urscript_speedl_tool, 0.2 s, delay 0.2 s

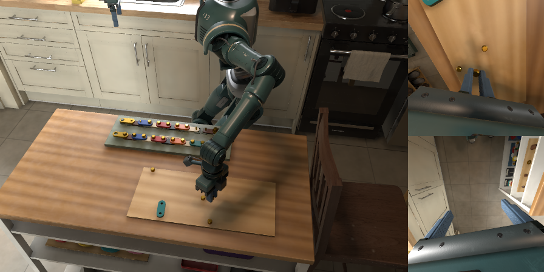R -406 774 1568, 0 100 0, 5 0 -100, 110. L 26 962 686, 0 100 -1, 63 0 78, 15. Base. Camera 1043, 0 71 71, 100 0 0

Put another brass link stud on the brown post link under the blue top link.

speedl(in_tool([0.000, 0.000, 0.000, 0.00, 0.00, 0.00]), a=5) # right
rq_move(0) # right
speedl(in_tool([0.233, 0.062, 0.002, 0.00, 0.00, 0.00]), a=5) # left
rq_move(255) # left
set_base([0.000, 0.000, 0.00])
